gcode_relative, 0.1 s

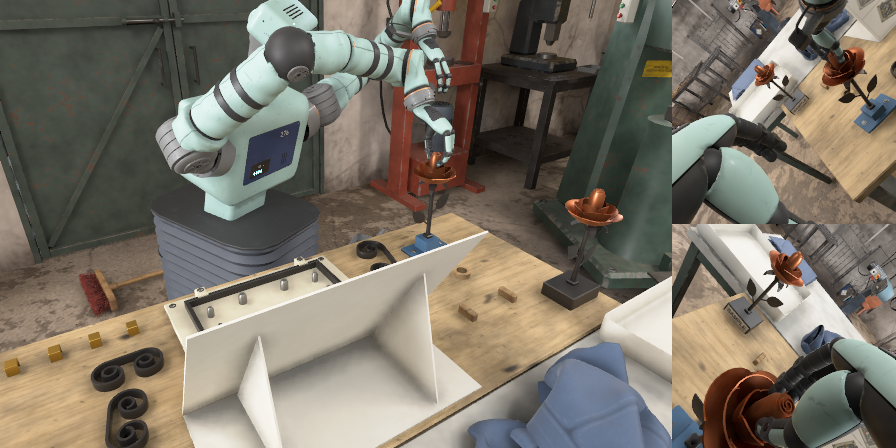R 533 90 230, -1 1 -100, 94 -33 -1, 17, tips 13 24 104, 18 54 105, 3 54 105. L 403 321 332, 0 0 -100, -91 42 0, 77, tips 13 6 104, 18 -84 105, 3 -84 105. Base. Camera 891 -830 576, -49 73 -47, 83 56 1

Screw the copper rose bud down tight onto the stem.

T1 G91 G1 X0.0 Y0.0 Z0.0 A0.0 B-0.1 C-6.9 S2.4
T1 M100 (thumb) 0.1 -3.7 1.9
T1 M100 (index) 0.8 2.8 0.9
T2 G91 G1 X0.0 Y0.0 Z0.0 A0.0 B0.0 C0.0 S77.7
